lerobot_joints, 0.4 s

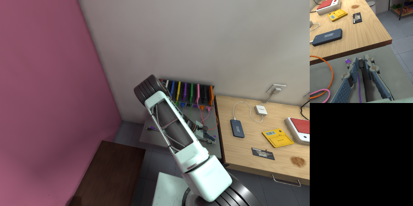R joints -46 76 -31 111 -37 30 155, 414 -123 22, 4 -82 -57, -100 -4 -1, 19. Torso joints 414. Base. Camera -5 154 786, 63 16 -76, 24 -97 0
{"j1.pos": -45.7, "j2.pos": 76.0, "j3.pos": -31.0, "j4.pos": 110.8, "j5.pos": -36.9, "j6.pos": 29.9, "j7.pos": 154.5, "grip.pos": 14, "t1.pos": 413.5, "forward.pos": 0.0, "left.pos": 0.0, "turn_left.pos": 0.0}

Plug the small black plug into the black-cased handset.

{"j1.pos": -47.4, "j2.pos": 76.3, "j3.pos": -30.9, "j4.pos": 111.1, "j5.pos": -34.5, "j6.pos": 30.0, "j7.pos": 153.6, "grip.pos": 14, "t1.pos": 413.6, "forward.pos": 0.0, "left.pos": 0.0, "turn_left.pos": 0.0}
